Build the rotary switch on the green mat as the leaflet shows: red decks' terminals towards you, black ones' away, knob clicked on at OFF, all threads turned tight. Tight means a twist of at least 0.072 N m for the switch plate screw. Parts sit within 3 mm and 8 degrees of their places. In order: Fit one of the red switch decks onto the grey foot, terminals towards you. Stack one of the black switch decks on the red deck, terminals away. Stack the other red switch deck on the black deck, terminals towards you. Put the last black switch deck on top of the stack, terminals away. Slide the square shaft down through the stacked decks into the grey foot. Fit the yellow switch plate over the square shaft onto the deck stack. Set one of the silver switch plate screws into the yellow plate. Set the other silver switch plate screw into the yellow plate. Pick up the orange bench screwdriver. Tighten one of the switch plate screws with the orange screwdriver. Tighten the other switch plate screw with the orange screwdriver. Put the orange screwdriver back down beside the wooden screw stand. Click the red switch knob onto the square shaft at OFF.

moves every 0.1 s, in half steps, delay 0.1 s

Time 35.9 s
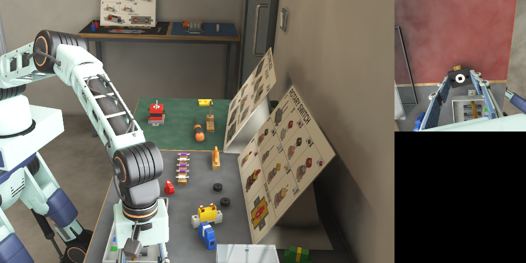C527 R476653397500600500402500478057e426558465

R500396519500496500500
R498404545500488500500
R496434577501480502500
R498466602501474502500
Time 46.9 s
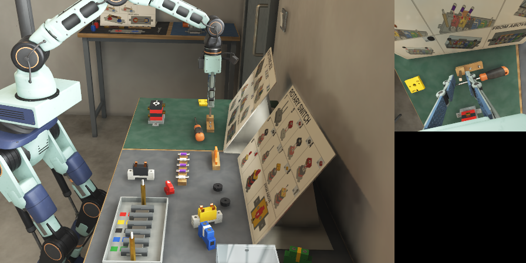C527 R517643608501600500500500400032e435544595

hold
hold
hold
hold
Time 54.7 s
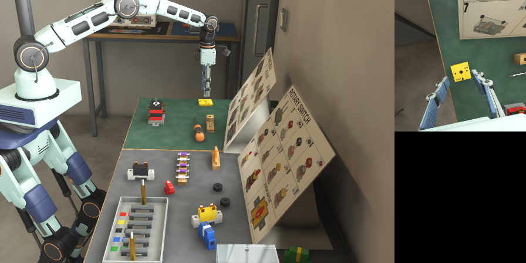C527 R513651657501600500509500400066e437559620

R501540497
R499538498
R500528500
R500514500
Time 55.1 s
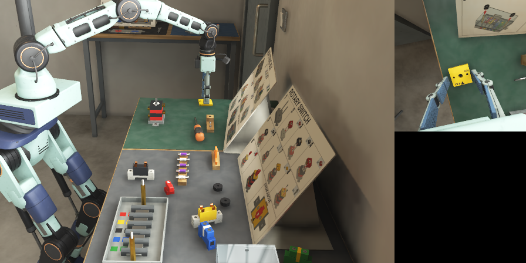C527 R514660657500600500508500400066e438563620

hold
hold
R500500500500500500460
R500500500500500500460
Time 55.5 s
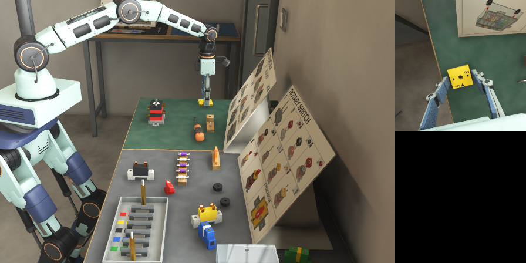C527 R514661657501600500508500400066e438563620

R500500500500500500460
R500500500500500500460
R500500500500500500490
R500500500500500500490
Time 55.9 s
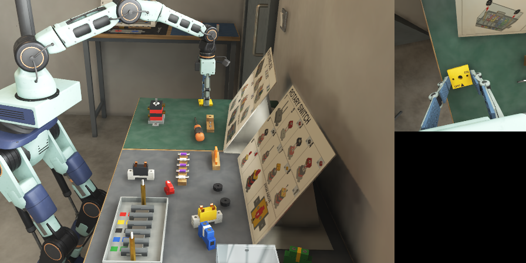C527 R514661657500600500508500400057e438563620

R500500500500500500490
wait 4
R500484500
R500464500
R500432500
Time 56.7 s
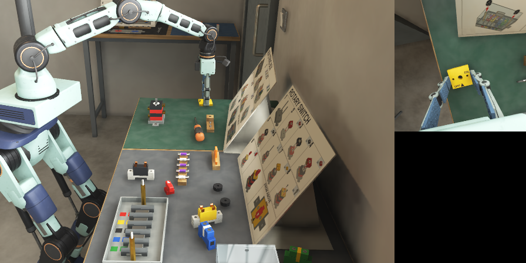C527 R514659657501600500508500400056e438561620

R496408495
R480402477500502500500
R460414457
R443444437501504502500
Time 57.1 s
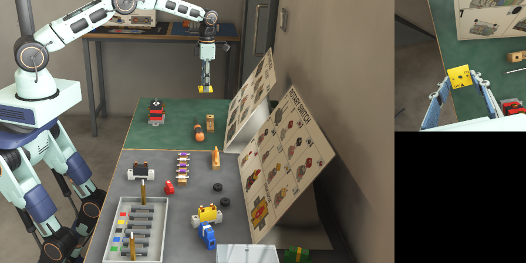C527 R511640653501600500507500400056e431546616

R429474423499504503500
R425494416499504503500
R425498416499504503500
R422500414499504503500
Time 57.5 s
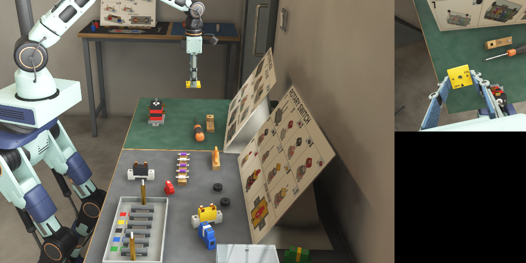C527 R498634639501600501505501400057e422532608

R422502414499506503500
R424502418
R431500426501504502500
R449500443
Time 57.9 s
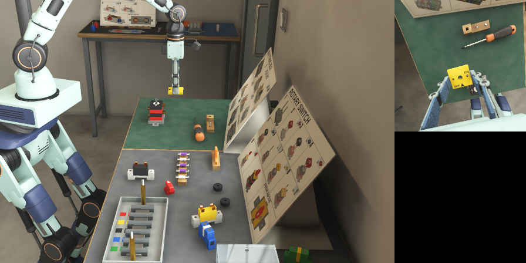C527 R481635621501600501501501400057e408519599

R469500464498502501500
R486500484
R496500495
hold
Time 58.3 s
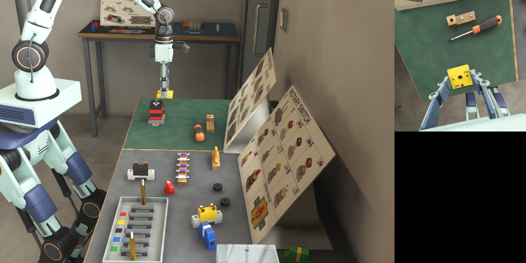C527 R473635612501600500500500400056e402515595

hold
R492500501
R483502499
R478502499
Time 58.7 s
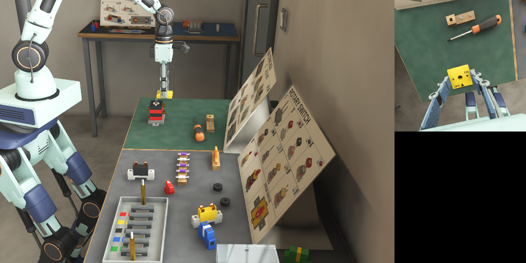C527 R471635612501600500500500400057e401515595

R477502499
R475504500
R477504499
R483508499
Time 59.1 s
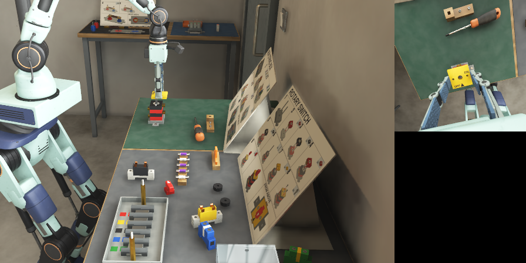C527 R467636612501600500500500400057e398513594

R489512499
R496516501
R498518501
R500518500
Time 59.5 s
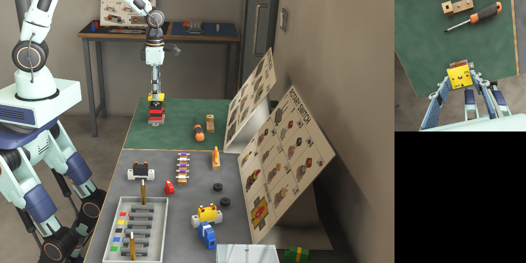C527 R464638612501600500500500400057e398513594

R500518500
R500518500
R500516500
hold
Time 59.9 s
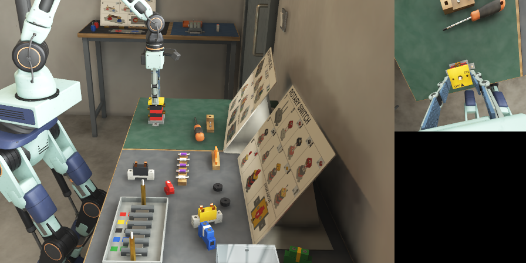C527 R464642612501600500500500400057e400514595

hold
R500502500500500500515
hold
hold
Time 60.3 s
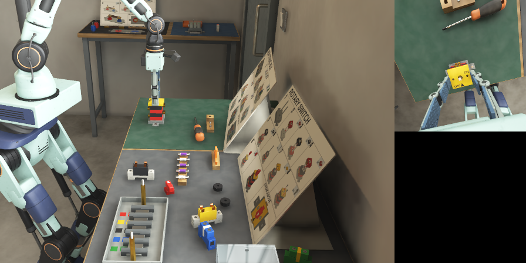C527 R464643612501600500500500400058e401515595

hold
R500498500
R502482499
R508466497500494500460
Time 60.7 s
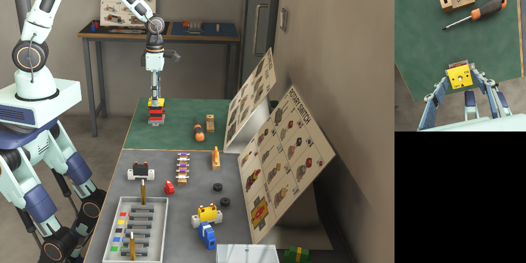C527 R464643612501600500500500400072e401515595

R530460490500474500460
R558464478500452500460e518508492
R580480469500434500460
R590494465500422500500
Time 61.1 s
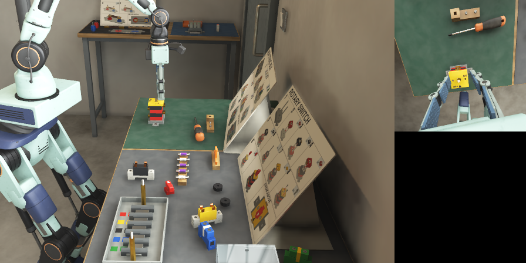C527 R471635609501600500519500402052e401514593

R593500464500420500500
R593500464500420500500
R593502464500418500500
R593504464501418497500
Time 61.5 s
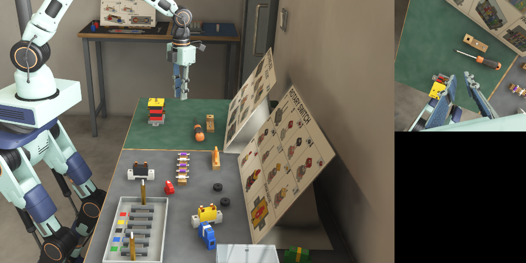C527 R491634601500600500570500429024e415523588

R595508463501420497500
R590520465499424498500
R571552474499440498500
R547580484501458497500
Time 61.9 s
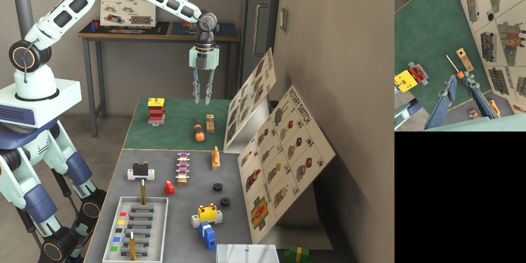C527 R513638593500600500599500487024e433541580

R523574492501480497500
R506550498499494498500
R501524502
R499508503
